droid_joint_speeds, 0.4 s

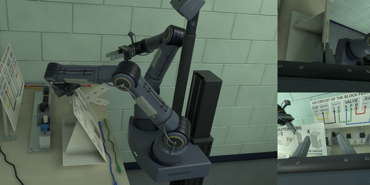R joints 67 -36 -21 130 61 86 73, 232 -368 1247, 96 16 -25, 13 -98 -13, 66. L joints -26 50 4 61 24 85 125, 448 -129 1144, -44 -55 -71, -87 5 49, 3. Torso joints 564. Base. Camera 600 1181 1788, -30 -85 -42, -95 29 10

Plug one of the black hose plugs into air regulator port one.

[-0.29, 0.22, 0.67, 0.22, 0.06, -0.23, -0.28, 0.56, 0.41, -0.54, -0.10, 0.56, -0.04, 0.11, -0.35, 1.00, 0.000, 0.000, 0.000, 0.000]
